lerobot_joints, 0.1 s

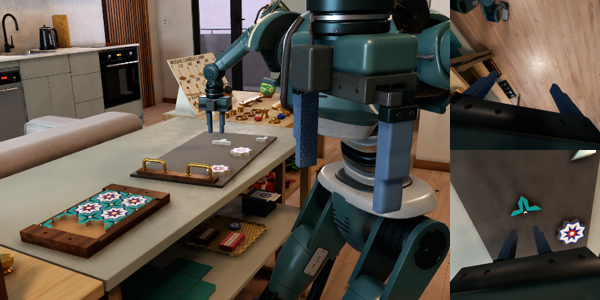R joints 60 123 -106 83 116 -53 -99, 55 -703 73, 0 0 -100, -73 68 0, 33. L joints 2 109 12 100 111 -100 13, 357 472 339, 0 0 -100, 0 100 0, 110. Torso joints 391. Base. Camera 589 792 479, -34 -89 -29, -93 36 -3
{"right_j1.pos": 60.3, "right_j2.pos": 122.6, "right_j3.pos": -106.4, "right_j4.pos": 82.6, "right_j5.pos": 115.8, "right_j6.pos": -52.5, "right_j7.pos": -98.5, "right_grip.pos": 30, "left_j1.pos": 1.6, "left_j2.pos": 108.5, "left_j3.pos": 12.0, "left_j4.pos": 99.8, "left_j5.pos": 110.9, "left_j6.pos": -99.7, "left_j7.pos": 13.3, "left_grip.pos": 100, "t1.pos": 391.0, "forward.pos": 0.0, "left.pos": 0.0, "turn_left.pos": 0.0}

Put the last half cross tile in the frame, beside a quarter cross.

{"right_j1.pos": 64.7, "right_j2.pos": 121.3, "right_j3.pos": -112.0, "right_j4.pos": 74.4, "right_j5.pos": 118.8, "right_j6.pos": -53.8, "right_j7.pos": -106.8, "right_grip.pos": 30, "left_j1.pos": 1.6, "left_j2.pos": 108.6, "left_j3.pos": 12.1, "left_j4.pos": 99.8, "left_j5.pos": 110.9, "left_j6.pos": -99.7, "left_j7.pos": 13.3, "left_grip.pos": 100, "t1.pos": 391.0, "forward.pos": -0.1, "left.pos": -0.1, "turn_left.pos": 0.0}
